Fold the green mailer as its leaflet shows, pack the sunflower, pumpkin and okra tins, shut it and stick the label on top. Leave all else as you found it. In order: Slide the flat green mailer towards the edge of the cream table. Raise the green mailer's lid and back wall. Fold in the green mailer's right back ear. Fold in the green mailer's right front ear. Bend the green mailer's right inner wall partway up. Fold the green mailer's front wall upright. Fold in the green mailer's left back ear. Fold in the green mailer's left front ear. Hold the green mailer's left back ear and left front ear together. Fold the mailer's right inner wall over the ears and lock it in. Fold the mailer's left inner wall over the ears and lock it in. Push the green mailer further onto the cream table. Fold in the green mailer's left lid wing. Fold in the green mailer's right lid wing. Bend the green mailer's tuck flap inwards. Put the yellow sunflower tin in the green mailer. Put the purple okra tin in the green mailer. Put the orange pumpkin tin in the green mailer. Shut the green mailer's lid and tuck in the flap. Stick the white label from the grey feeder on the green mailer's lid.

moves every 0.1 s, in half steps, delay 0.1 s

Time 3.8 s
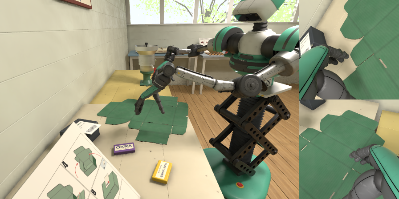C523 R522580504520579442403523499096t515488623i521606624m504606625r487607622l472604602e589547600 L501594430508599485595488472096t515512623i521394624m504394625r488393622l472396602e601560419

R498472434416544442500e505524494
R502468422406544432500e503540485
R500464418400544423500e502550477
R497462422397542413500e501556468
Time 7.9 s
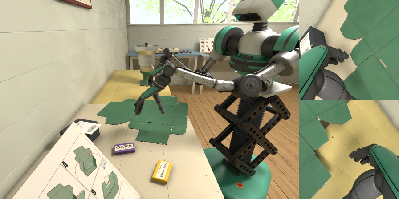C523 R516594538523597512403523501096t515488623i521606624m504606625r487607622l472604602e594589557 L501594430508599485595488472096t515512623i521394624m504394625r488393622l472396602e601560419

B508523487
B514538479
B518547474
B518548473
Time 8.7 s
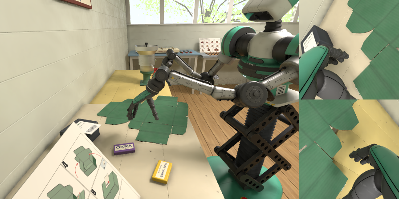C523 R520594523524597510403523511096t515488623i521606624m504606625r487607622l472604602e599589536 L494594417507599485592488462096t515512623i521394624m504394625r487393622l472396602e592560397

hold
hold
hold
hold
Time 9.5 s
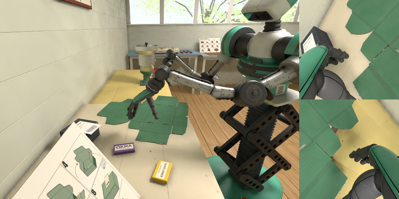C523 R520594525524597510403523511096t515488623i521606624m504606625r487607622l472604602e600589536 L494594419507599484592488462096t515512623i521394624m504394625r488393622l472396602e592560397

hold
R500516500 L501516498
R499532502 L500534500
R497540500 L500544500
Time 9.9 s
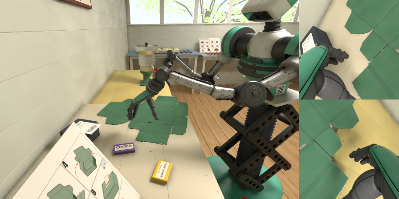C523 R520597525524597510403523511096t515488623i521606624m504606625r487607622l472604602e600589536 L494596419507599484592488462096t515512623i521394624m504394625r488393622l472396602e592561397

R497540500 L500542500
R498540499 L501542498
R498540499 L503542500
R498538499 L503540500
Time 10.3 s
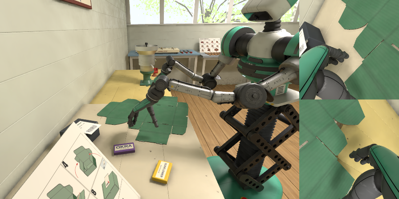C523 R520605525524597510403523511096t515488623i521606624m504606625r487607622l472604602e604591536 L494605419507599484592488462096t515512623i521394624m504394625r488393622l472396602e593563398

R500536500 L501538498
R500534500 L501536498
R501530498 L502530501
R509516487 L517518507
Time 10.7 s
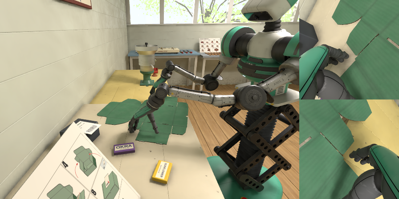C523 R519613525524597510403523511096t515488623i521606624m504606625r487607622l472604602e607592535 L494613419507599484592488462096t515512623i521394624m504394625r488393622l472396602e594565399

R520504475500498500500 L535510513
R526500477500492500500 L549508508500496497500
R528500488500488500500 L556506501500492497500m502503501e539540467
R529500494500486500500 L562506493498490496500e539530449
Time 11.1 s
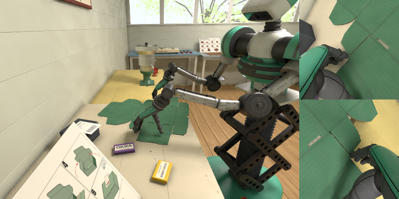C523 R524614521523597511403523507096t515488623i521606624m504606625r487607622l472604602e611594535 L501614420505599485593490464096t515512623i521394624m503390624r488393622l472396602e599571397

R530498492500484500500 L566506491499490494500m502505501e539520442
R531498488500482500500 L567506489499488494500m501505502e540520452
R531500485500482500500 L567506489501488496500m501506502
R530500479498482499500i502501500 L567506489501490496500m500506502
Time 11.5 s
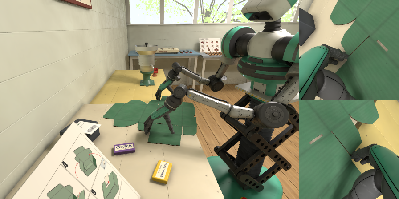C523 R530614519521597514403522496096t515488623i519605624m504606625r487607622l472604602e617594537 L514614418506599485596490472096t515512623i519394624m504391625r488393622l472396602e608577386

R528498478498482499500 L565506488500490493500i503500500m500507501
R519500484i504502500 L564506490500490493500m500507501
R506500492 L566508491501490496500
Ri505503499 L567508489501490496500
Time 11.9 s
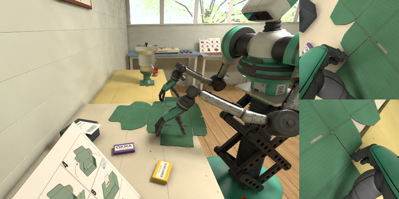C523 R535614517520597515403522488096t515488623i519604625m504606625r487607622l472604602e621595538 L526614415507599486598490481096t515512623i518394624m504394625r488393622l472396602e618582380

Ri505503499 L561506487500492493500i505501501m500505501
R500500497500498500500i504503499 L540506492500496493500i506501501
Li505502501
R498500499
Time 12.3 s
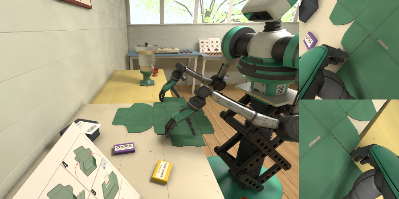C523 R535614516520597515403522487096t515488623i522606624m504606625r487607622l472604602e621595538 L536614413508599487599490486096t515512623i521393624m504394625r488393622l472396602e627585376

Li504502501
R498498499i501501500 L504506501
R498488499e498488503 L504496501m500503502e501490506
R498470499e498470506 L504478501500502497500i503502501e503476512
R498452499e498454506 L503456502m500501501e504460515
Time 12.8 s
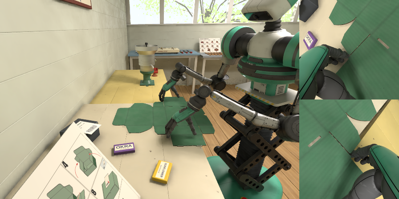C523 R535614516520597515403522487096t515488623i522607624m504606625r487607622l472604602e621594538 L536613413509599486598489486096t515512623i522394624m504396626r488393622l472396602e627585376

R501446498e498448506 L503444502i501500500m500497499e503454517
R502446501i499500500e500448507 L502444501i498499499e501452516
R500454500i498499500e503450507 L500454500i497499499e503454512
R500460500500500500500e503452507 L500460500m500499499e505456514
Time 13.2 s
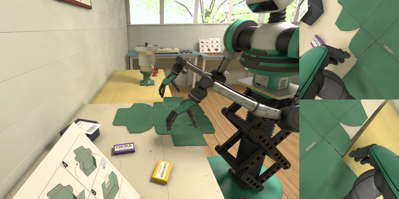C523 R535602516520597515403522487096t515488623i523607624m504606625r487607622l472604602e620584540 L537603413509599486598489486096t515512623i524396625m504395626r488393622l472396602e628576380

R500470500e505454506 L500470500e508460513
R500484500e506464505 Le508470513
Re505482504 Lm500499500
hold
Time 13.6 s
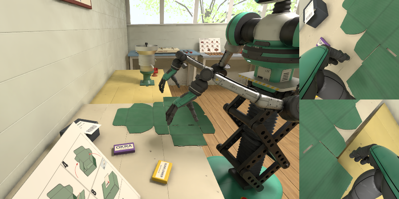C523 R534596516520597515403522487096t515488623i521606624m504606625r487607622l472604602e621574541 L537596413510599486598488486096t515512623i521399626m504394625r488393622l472396602e630568382

R500500500
hold
Ri500498501
Rt507504501i500502500m500501500
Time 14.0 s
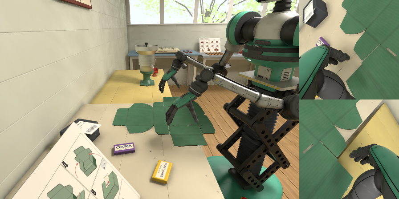C523 R534596516520597515403522487096t515488623i521606624m504606625r487607622l472604602e621574541 L536597413510599486598488486096t515512623i521399626m504393625r488393622l472396602e630568382

Rt537526501i502514494m500509499r500504499 L502498501
Rt558557487i504528483m500522495r498513495l497504497
Rt550582467i505533476m500539483r496528485l494509493
Rt510588453i504524480m500535479r496531480l490516486
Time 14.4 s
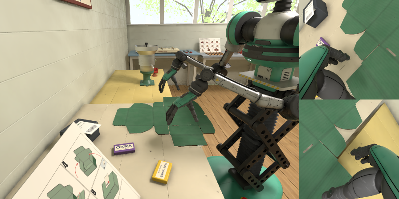C523 R535596516520597515403522487091t552511624i523618619m504617624r487612620l471605602e621574541 L537597414510599486598488486096t515512623i521399626m504393625r488393622l472396602e630568382

Rt482564463i502512489r497521484l491516485
Rt481531481i501506494m501508492l494508492
Rt490508496i500501498l497503497
Rt498500500i499482510m500489508r500496504l499500499
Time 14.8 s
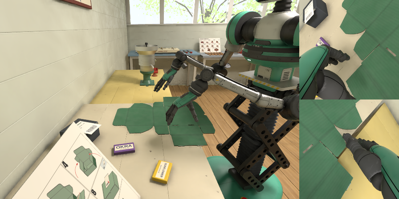C523 R534596516520597515403522487031t562600576i526640601m504651604r483642601l462619590e621574541 L537597414510599486598488486096t515512623i521399626m504393625r488393622l472396602e630568382

Rt502497502i497457512m500463517r502477513l501491505
Rt504496503i497448503m500447510r503455512l505471510
Rt505496503i498460493m500451498r503451503l506458503
Rt503498501m500469493r502463494l505465496
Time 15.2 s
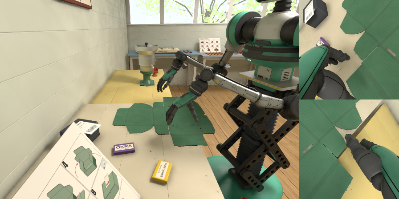C523 R534596516520597515403522487000t561598578i524599612m504616619r485617613l463607597e621574541 L537597414510599486598488486096t515512623i521399626m504393625r488393622l472396602e630568382

Rl502481494
Rt500499500m500494498r500492497
Rr500496498l501496497
R495474496 L510516490509498501500
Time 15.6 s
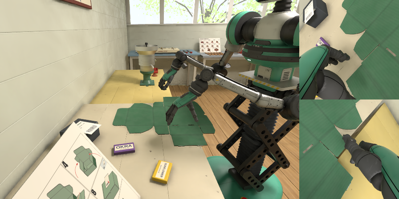C523 R534596516520597515403522487000t564597579i523580605m505585612r487581608l467572593e621574541 L537597414510599486598488486096t515512623i521399626m504393625r488393622l472396602e630568382

R487432493497498500500l500498498 L526542474524498505500
R478408476492496504500 L537558463531498508500
R468410455488494506500 L539560464530498509500
R461418442484494508500 L526554474523500506500
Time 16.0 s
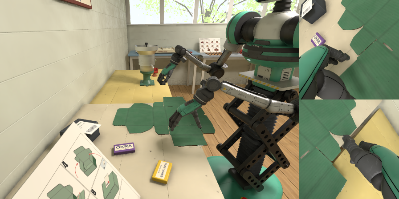C523 R532585514519597513403521485000t564596579i523580605m505584611r487578606l468569591e614573540 L541604410507600500599493485096t515512623i521399626m504393625r488393622l472396602e640570379

R457422440481492509500 L511544488510500503500
R457422440480492510500 L501536498
R459422438480492510500 L500532503
R460422439480492510500 L504524501500500507500
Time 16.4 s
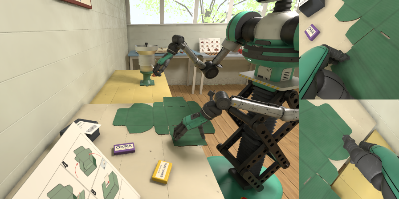C523 R523568501512599501403512477000t564596579i523580605m505584611r487578606l468569591e601569532 L544614407504599510599498485096t515512623i521399626m504394625r488393622l472396602e648572377

R460422436480492510500 L510518500501500516500
R455426436480492510500 L508510499500500520500
R452428436480492510500e448462472 L508504499500500524500
R449438434484494508500e451456482 L510504500500500527500
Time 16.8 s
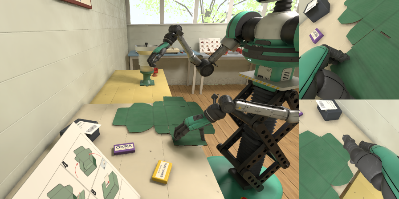C523 R514551487505599488404501471000t564596579i523580605m505584611r487578606l468569591e589563524 L544614407492599510598510485096t515513623i521399626m504394625r488393622l472396602e654572377

R443454432488496506500e454454479 L510502500501500530500
R434472428492496504500e456450483 L511502498501500530500t500498501
R426490424e458448480 L511502498499500532500
R422498424e458440477 L510502500499500532500
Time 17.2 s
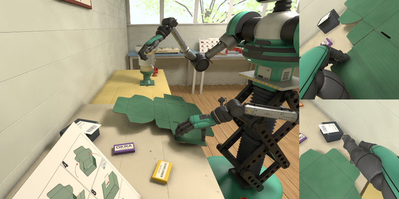C523 R502541472502598479406495467000t564596579i523580605m505584611r487578606l468569591e579553519 L545612407472596510595529486096t515513623i521399626m504393625r488393622l472396602e663573378

R420502423e458432477 L510502500499500532500
R419504421e458422477 L510502500501500530500t499498501
R417504423e465416460 L510504500499502532500
R438502445 L508504499499502532500
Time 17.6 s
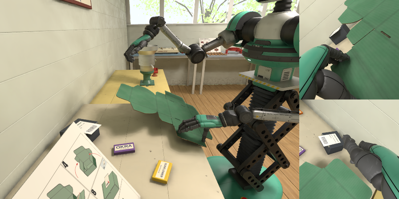C523 R486540456502598479406495466000t564596579i523580605m505584611r487578606l468569591e569537514 L547610407453588510586548486096t516513623i521399626m504393625r488393622l472396602e672573380

R470502473 L508504499499500532500t499497501
L506504499500500524500t498497501m499501501
L502506501501500513500t497497501
hold
